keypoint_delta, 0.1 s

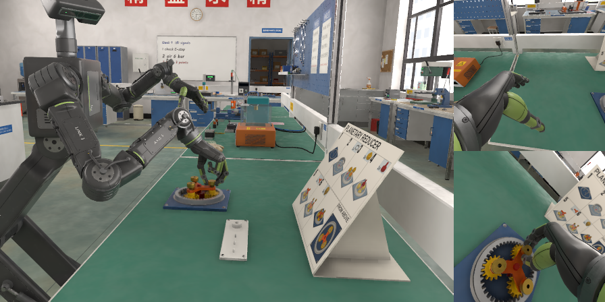R -41 333 1157, 0 100 2, 100 0 8, 18, tips 15 29 124, 24 63 125, 6 62 125, -9 40 59, -21 39 53. L -141 145 1600, 18 84 -52, -95 1 -32, 96, tips 15 12 123, 21 -106 124, 4 -106 125, -13 -107 122, -28 -104 102. Base. Camera 399, 0 20 98, 100 -2 0

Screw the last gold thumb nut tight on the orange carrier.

R501499501495500504504500492t499498500i500503500m500503500r499500501l500500501 L500500500 B500500500
